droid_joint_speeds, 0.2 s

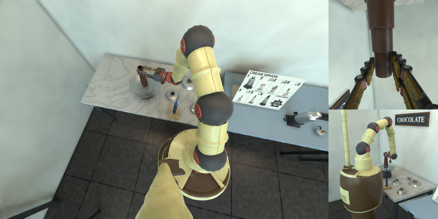R joints -11 40 25 101 -58 -76 12, 633 355 334, 38 92 -12, -92 38 0, 36. Torso joints 323. Camera 36 194 1068, 36 -1 -93, -1 -100 0

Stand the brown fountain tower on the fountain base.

[-0.04, 0.06, 0.00, -0.05, 0.04, 0.01, -0.01, 0.79, 0.000]
